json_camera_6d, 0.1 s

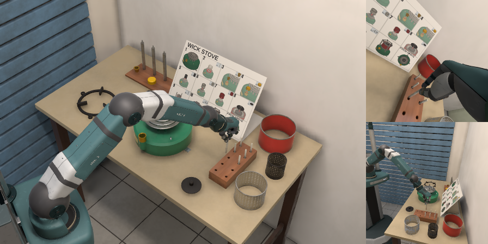R 174 62 1754, 5 68 73, 81 -46 37, 0, tips 15 37 124, 17 54 126, 6 43 67. Base. Camera 1427, 0 -71 -70
{"arm": {"position": [0.174, 0.062, 1.754], "rotation": [-0.589, -0.567, 0.576, 0.807, -0.459, 0.373], "gripper": 0.000, "thumb": [0.015, 0.037, 0.124], "index": [0.017, 0.054, 0.126], "middle": [0.006, 0.043, 0.067]}, "base": [0.000, 0.000, 0.000]}

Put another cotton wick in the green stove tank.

{"arm": {"position": [0.139, 0.026, 1.752], "rotation": [-0.635, -0.541, 0.551, 0.770, -0.491, 0.406], "gripper": 0.000, "thumb": [0.016, 0.047, 0.122], "index": [0.018, 0.045, 0.123], "middle": [0.006, 0.043, 0.066]}, "base": [0.000, 0.000, 0.000]}
